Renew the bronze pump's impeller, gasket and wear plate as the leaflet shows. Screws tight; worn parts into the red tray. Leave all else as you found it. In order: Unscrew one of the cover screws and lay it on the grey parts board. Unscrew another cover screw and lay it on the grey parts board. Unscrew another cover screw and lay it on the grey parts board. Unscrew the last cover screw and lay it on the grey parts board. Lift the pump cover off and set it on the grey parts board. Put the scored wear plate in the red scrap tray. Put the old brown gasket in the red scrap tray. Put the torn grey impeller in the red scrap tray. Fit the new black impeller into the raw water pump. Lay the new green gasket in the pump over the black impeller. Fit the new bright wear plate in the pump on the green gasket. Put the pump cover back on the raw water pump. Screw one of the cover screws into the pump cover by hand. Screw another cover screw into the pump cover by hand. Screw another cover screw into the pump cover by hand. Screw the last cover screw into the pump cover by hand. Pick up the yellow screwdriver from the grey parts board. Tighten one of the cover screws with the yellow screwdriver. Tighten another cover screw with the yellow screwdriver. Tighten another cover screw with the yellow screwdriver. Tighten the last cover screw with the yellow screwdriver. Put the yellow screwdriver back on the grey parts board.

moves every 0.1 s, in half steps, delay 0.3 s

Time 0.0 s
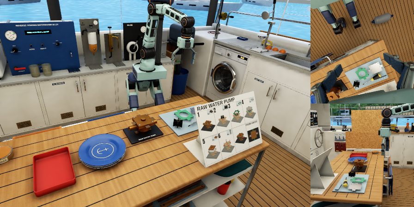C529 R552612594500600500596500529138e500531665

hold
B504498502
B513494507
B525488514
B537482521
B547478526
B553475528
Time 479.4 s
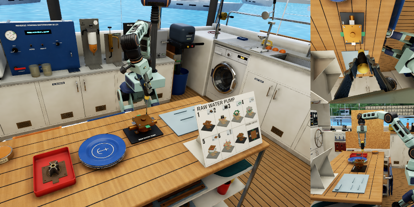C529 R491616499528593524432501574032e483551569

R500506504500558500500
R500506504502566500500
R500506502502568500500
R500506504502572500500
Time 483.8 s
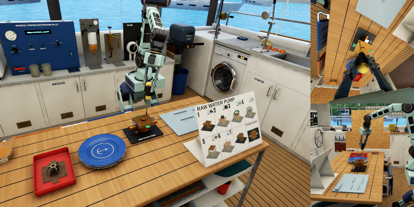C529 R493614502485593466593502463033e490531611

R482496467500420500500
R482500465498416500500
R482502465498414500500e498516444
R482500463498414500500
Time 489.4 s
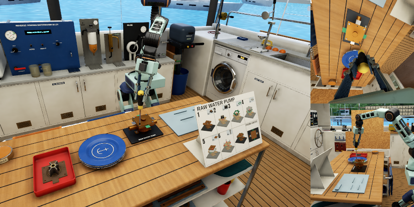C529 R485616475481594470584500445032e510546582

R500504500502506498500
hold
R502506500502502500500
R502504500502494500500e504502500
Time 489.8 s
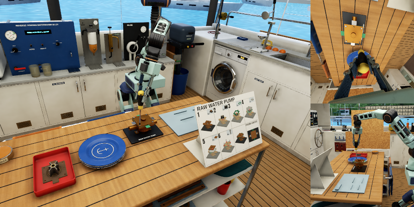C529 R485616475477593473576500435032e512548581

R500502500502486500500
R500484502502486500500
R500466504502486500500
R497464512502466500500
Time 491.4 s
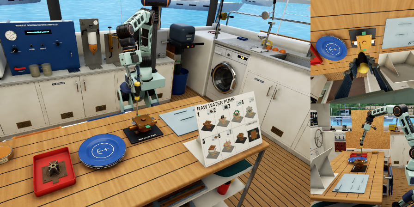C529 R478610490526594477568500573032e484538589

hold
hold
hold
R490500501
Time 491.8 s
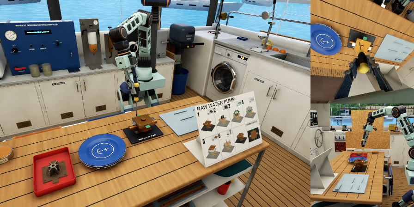C529 R476614492531594484549499587032e483539586

R482502501502500502500
R486502501
R496504500
R500504502
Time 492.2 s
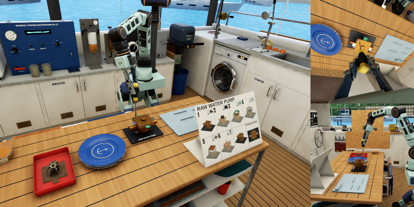C529 R474614492530594484549499587032e482539585

R500506500
R502506500e508502497
R502506500
R500508500
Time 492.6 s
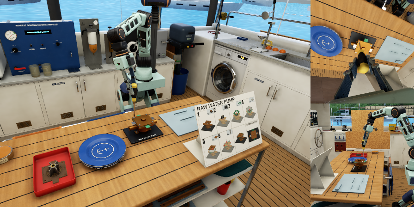C529 R474615492530594484549499587032e482540585

R500508502500504500500
R502506502502522500500
R502504502502542500500
R502504502502556500500
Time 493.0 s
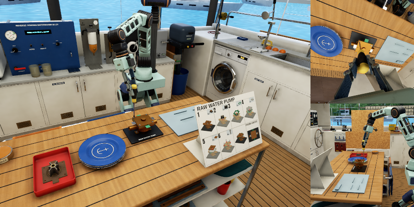C529 R474616492530594483550500587032e483540585

R504504502502566498500
R504504502502570498500
R504504502502568498500
R504504502502568498500
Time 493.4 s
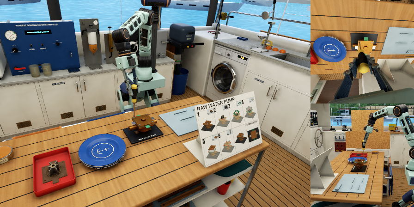C529 R474616492521594473580500561032e486536593

R504504502502568498500
R504504502502570498500
R504504500502570496500
R504504500502570496500
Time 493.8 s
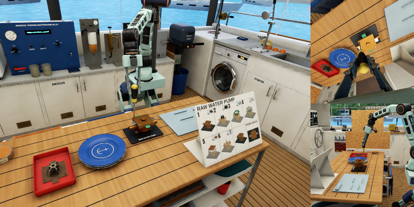C529 R475616492504594466599500513032e490533601

R506504500502568496500e541512485
R506504500502558498500
R504504500502546498500
R502504500500526496500
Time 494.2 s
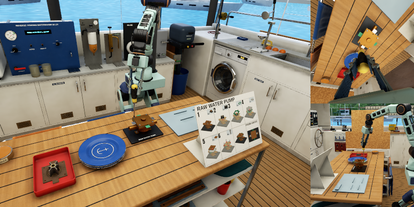C529 R475616492487594468593500463032e497534600

hold
hold
hold
R504504498502518498500
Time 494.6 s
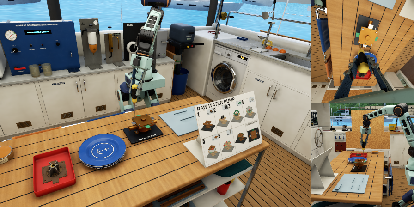C529 R476616492481594471582499443032e501536599

R504504498502538498500
R504504498502548498500
R504506498500554498500
R502506498500556498500
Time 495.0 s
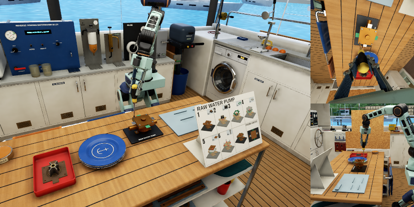C529 R476616492477594474574500433032e504538596

R502506498500556500500
R502506496500558500500
R500506496500558500500
R500506496500558500500
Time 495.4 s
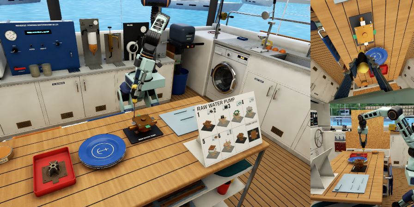C529 R477616492469594485541499409032e512543589

R498506498500556500500
R498506498500556500500
R498506498502556500500
R498506498502548502500
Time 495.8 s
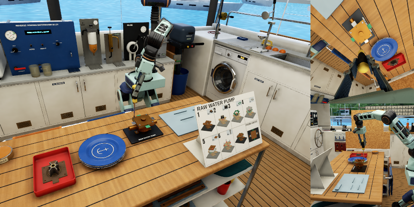C529 R477616491466594499499499400032e516552578

R500506500502538502500
R500506502500522500500
hold
hold
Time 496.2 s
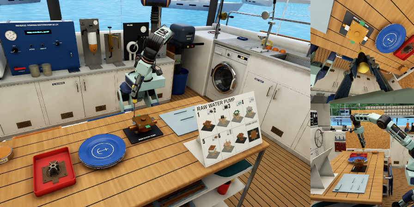C529 R477616490468594511464498407032e515560569

hold
R500506500502490500500
R500504500502482500500
R500492500502480500500
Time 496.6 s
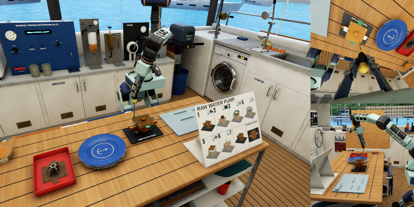C529 R477616490468594511461498408032e515560568

R500480500502476500500
R502480502502454500500
R504490504500430500500
R504496506500418500500e497442576
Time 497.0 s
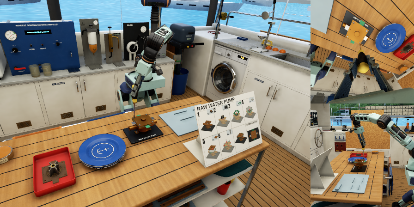C529 R476614490467594508474499403032e515557571

R502498506500414500500
R500498504500414500500
R500498502500414498500
R500498502500414498500
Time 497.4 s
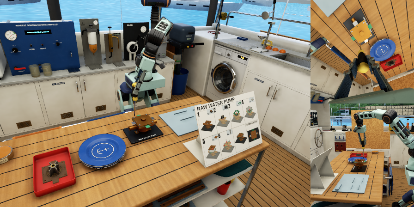C529 R477613491468594489531499405032e513545586

R498498502500412500500
R498498504500412500500
R498498502500414500500
R498498500500414500500
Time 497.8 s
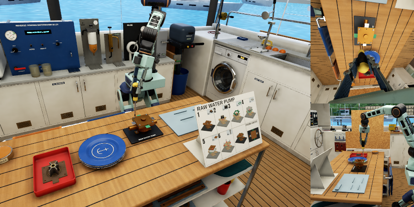C529 R477613492482594471583499444032e501536598

R498498500500414500500
R496498500500414500500
R496498498500412502500
R498500496500412502500
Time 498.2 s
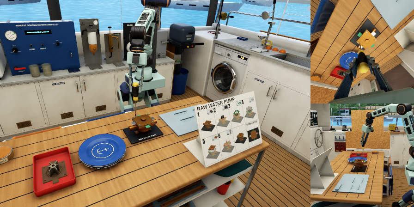C529 R477613492503594466600499504032e491533601

R500502498500412500500
R498502496500412500500
R498500496500418500500
R500504496500434500500
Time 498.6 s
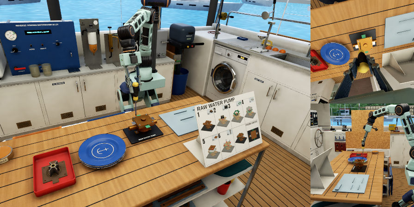C529 R476613492522594475576499565032e486536593

R500506498498454500500
R500504500498476500500
hold
hold
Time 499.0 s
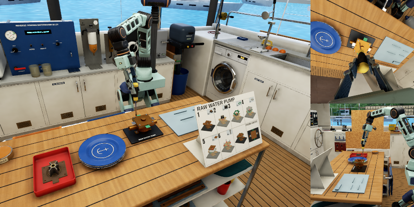C529 R476614491532594489536499593032e482542582

R500500500500500500500
hold
R492500501500500502500
R486502503502500504500e508502495
hold
R498502500500500502500
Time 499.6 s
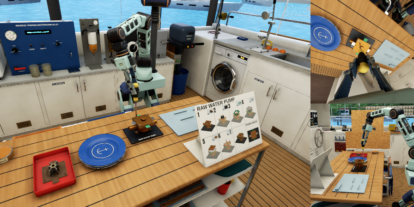C529 R476614491532594490533499594032e482542581

R500504500
R500506502
R500506500
R500506500
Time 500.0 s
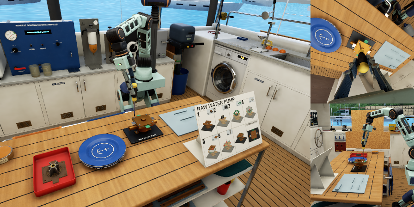C529 R474614491530595490533499594032e483542581

R500508500
R500508500500504500500
R500504502502522498500
R500504502502542498500
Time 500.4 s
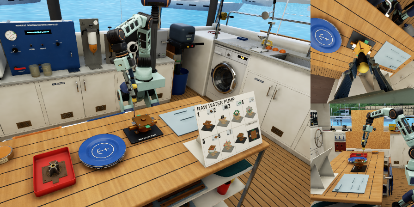C529 R474616491530595490533500594032e483542581

R504504504502556500500
R504504504502564500500
R504504502502568500500
R502504502504570498500
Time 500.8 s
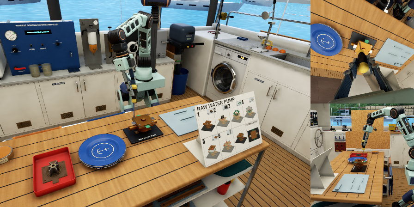C529 R474616492527595483553500585032e485539587

R504504502504568498500
R504504502502568498500
R504504502502570498500
R504504502502570496500
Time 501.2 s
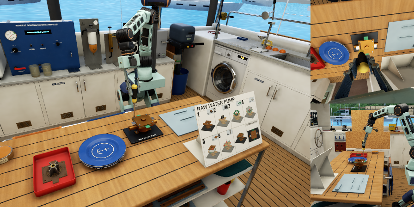C529 R475616492515595472588501548032e489535596

R504504500502570496500
R504504500502570496500
R504504500502560498500e537510488
R504504500502548496500
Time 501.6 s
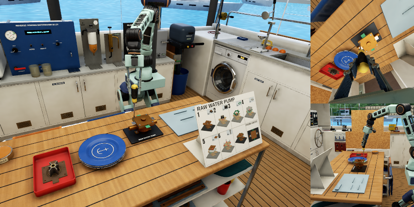C529 R475616492499594467600501499032e493534600

R504504500502528496500
hold
hold
R504504500502518498500
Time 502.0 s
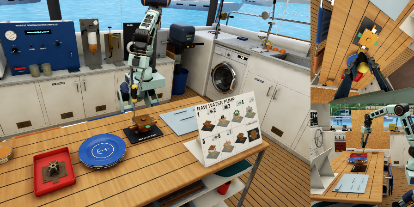C529 R476616492487595470592500461032e499535598

R504504500502534498500
R504504498502544498500
R504504498500550498500
R504504498500554498500
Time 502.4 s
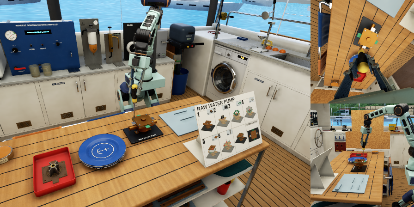C529 R476616492485595472588500453032e502536597

R502504498500552498500
R502504498500544498500
R502504498500536498500
R500504500500522500500
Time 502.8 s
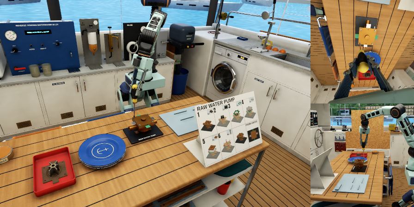C529 R476616492476595478567500426032e508540592

R500504500
hold
hold
R500504500500496498500
